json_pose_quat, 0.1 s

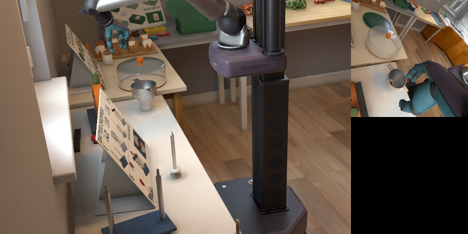R 531 -88 1086, 1 0 -100, -71 -70 0, 52, tips 15 14 124, 24 80 125, 6 80 125, -10 41 66, -21 39 60. Base. Camera 580 1911 1668, -12 -90 -42, -98 17 -8
{"arm": {"position": [0.531, -0.088, 1.086], "rotation": [0.001, -0.922, 0.387, -0.003], "gripper": 0.052, "thumb": [0.015, 0.014, 0.124], "index": [0.024, 0.080, 0.125], "middle": [0.006, 0.080, 0.125], "ring": [-0.010, 0.041, 0.066], "little": [-0.021, 0.039, 0.060]}, "base": [0.000, 0.000, 0.000]}

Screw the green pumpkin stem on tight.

{"done": true}
